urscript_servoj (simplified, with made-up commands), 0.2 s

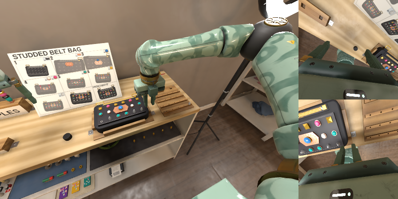R joints 121 36 -109 107 131 -93 95, 490 -152 941, 0 1 -100, -1 -100 -1, 22. L joints 104 47 -73 84 143 -139 112, 563 309 1020, 0 0 -100, 35 -94 0, 110. Torso joints 244. Base. Camera 184 -30 1281, 67 -27 -70, -37 -93 0
right: servoj([2.1165, 0.6317, -1.9075, 1.8654, 2.2823, -1.6237, 1.6587])
right: rq_move(205)
left: servoj([1.8116, 0.8196, -1.2694, 1.4672, 2.4966, -2.4341, 1.9464])
left: rq_move(0)
set_torso([0.244])
set_base([0.000, 0.000, 0.0000])

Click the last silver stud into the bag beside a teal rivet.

right: servoj([2.1273, 0.7745, -1.9246, 1.9070, 2.2777, -1.6650, 1.5803])
set_base([0.000, 0.000, 0.0001])
